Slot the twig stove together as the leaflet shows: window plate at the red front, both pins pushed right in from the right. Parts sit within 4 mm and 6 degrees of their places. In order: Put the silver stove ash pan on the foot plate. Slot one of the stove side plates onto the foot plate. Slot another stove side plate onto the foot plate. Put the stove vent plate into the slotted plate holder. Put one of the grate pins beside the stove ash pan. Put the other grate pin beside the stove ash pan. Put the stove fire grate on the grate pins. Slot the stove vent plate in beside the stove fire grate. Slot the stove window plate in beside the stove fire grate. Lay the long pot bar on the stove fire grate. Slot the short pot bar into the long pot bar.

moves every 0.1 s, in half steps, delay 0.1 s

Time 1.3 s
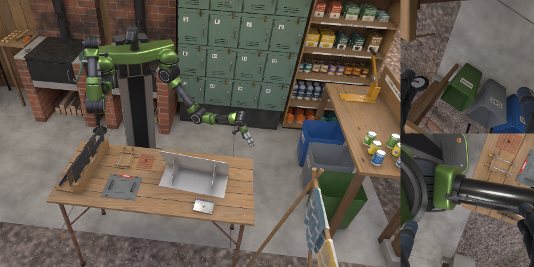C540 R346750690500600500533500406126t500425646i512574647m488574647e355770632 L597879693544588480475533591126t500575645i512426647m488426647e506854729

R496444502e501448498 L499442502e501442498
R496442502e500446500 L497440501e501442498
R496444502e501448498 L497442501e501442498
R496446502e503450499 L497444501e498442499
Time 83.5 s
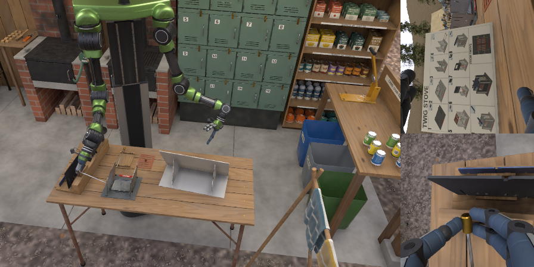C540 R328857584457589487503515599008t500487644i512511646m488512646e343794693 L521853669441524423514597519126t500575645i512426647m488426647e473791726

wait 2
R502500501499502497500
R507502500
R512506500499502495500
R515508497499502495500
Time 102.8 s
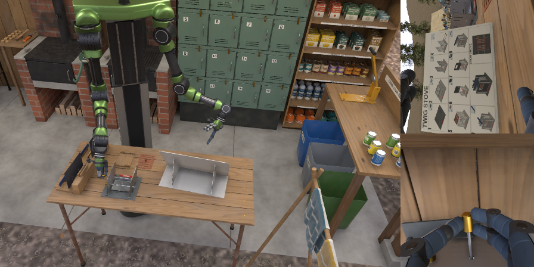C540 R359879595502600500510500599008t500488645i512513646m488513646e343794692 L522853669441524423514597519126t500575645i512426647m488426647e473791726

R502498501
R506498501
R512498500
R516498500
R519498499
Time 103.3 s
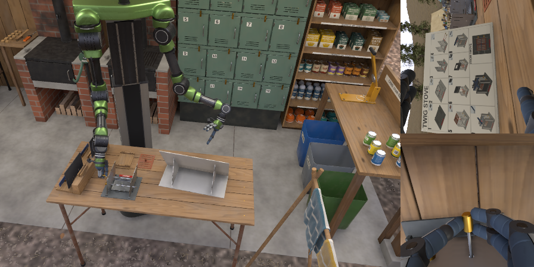C540 R360879595502600500510500599008t500488645i512513646m488513646e343794692 L522853669441524423514597519126t500575645i512426647m488426647e473791726

R519498499
R522498499
R523500500
R526500499
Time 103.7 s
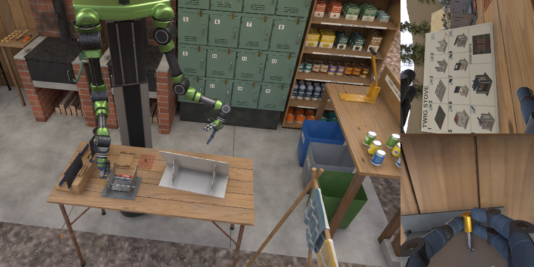C540 R364878594502600500510500599008t500488645i512513646m488513646e344794691 L522853669441524423514597519126t500575645i512426647m488426647e473791726

R523500500
hold
R509498501
hold
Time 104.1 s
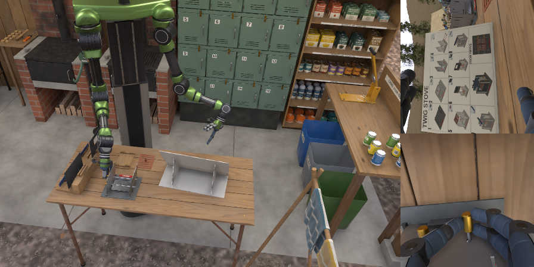C540 R367879594502600500510500599008t500488645i512513646m488513646e344794690 L522853669441524423514597520126t500575645i512426647m488426647e473791726

hold
hold
Rt500515494i500485494m500484493
Rt500505498i500495498m500494498
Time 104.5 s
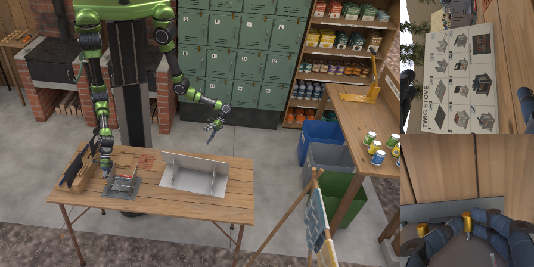C540 R367879594502600500510500599008t500488645i512513646m488513646e344794690 L522853669441524423514597519126t500575645i512426647m488426647e473791726

Rt500499500i500501500m500501500
Rt500498500i500502500m500502500
Rt500498499i500503500m500504500
Rt500497500i500504500m500504500
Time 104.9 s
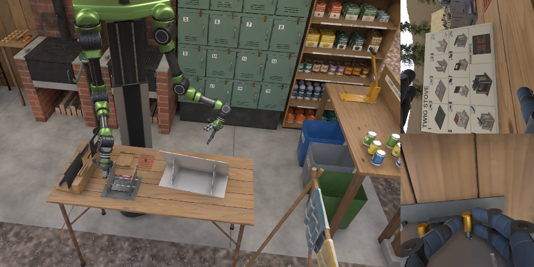C540 R367879594502600500510500599012t500485645i512515646m488515646e344794690 L522853669441524423514597519126t500575645i512426647m488426647e473791726

Rt500489500i500509500m500509500
Rt500491500m500507500
Rt500493500
hold
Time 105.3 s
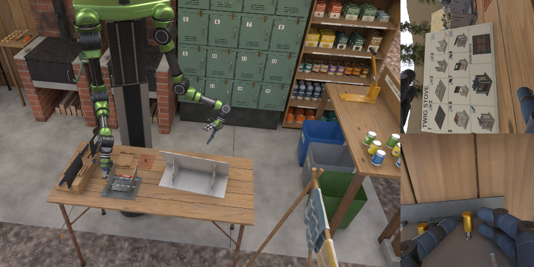C540 R367878594502600500510500599028t500477645i512522646m488522646e344794690 L522853669441524423514597519126t500575645i512426647m488426647e473791726

Rm500501500
hold
R496500502
R485500503
R474500505
R463500511
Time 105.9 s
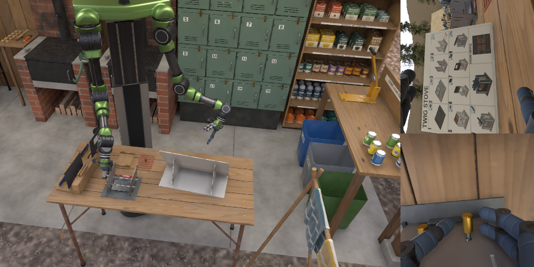C540 R367879594502600500510500599031t500476645i512524646m488523646e344794690 L522853669441524423514597519126t500575645i512426647m488426647e473791726

R463500520
R473500530
R488498537
R505498531
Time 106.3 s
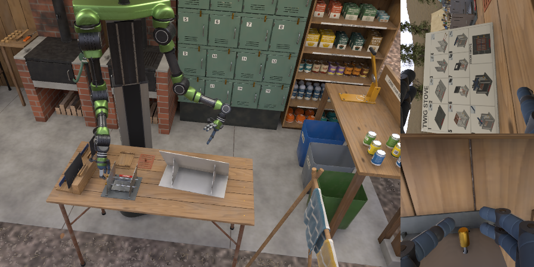C540 R362879597502600500510500599031t500476645i512524646m488523646e343795693 L522853669441524423514597519126t500575645i512426647m488426647e473791726

R517500522
R522500510
R520500505
R518500501
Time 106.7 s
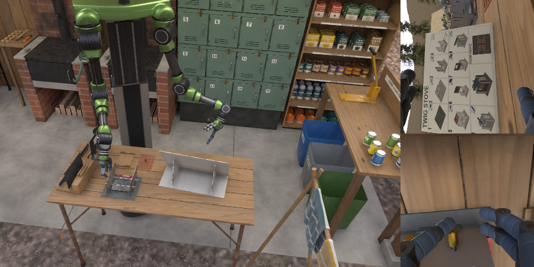C540 R364879600502600500510500599031t500476645i512524646m488523646e342795696 L522853669441524423514597519126t500575645i512426647m488426647e473791726

R513500501
hold
R502498501
R489494503
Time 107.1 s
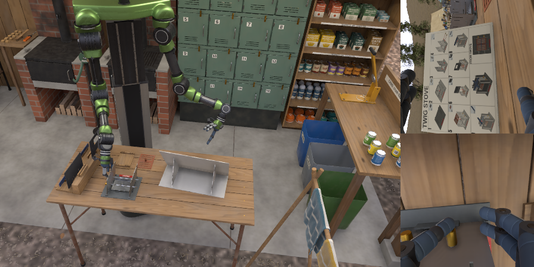C540 R366879600502600500510500599031t500475645i512524646m488523646e342795696 L521853669441524423515597519126t500575645i512426647m488426647e473791726

R476488509500498500500t500499501i500500501
R477482540502488501500
R486476575503476502500
R505478610503466502500
